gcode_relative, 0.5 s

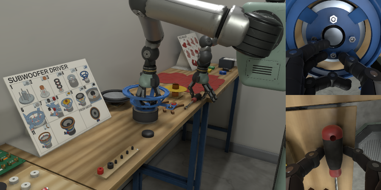R 401 -401 872, 9 -1 -100, -100 1 -9, 29, tips 0 -24 145, 23 102 129, 0 23 147, -23 102 129. L 501 21 938, 0 0 -100, -71 -70 0, 18, tips 0 18 145, 23 -15 147, 0 -17 146, -23 20 108. Base. Camera -15 1076 1380, 43 -84 -32, -88 -47 3

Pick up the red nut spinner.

T1 G91 G1 X0.0 Y0.0 Z0.0 A0.0 B0.0 C0.0 S13.8
T1 M100 (thumb) 0.0 2.8 -0.8
T1 M100 (index) 0.0 -5.1 4.2
T1 M100 (middle) 0.0 -1.3 -0.6
T1 M100 (ring) 0.0 -6.5 4.6
T2 G91 G1 X0.0 Y0.0 Z0.0 A0.0 B0.0 C0.0 S17.6
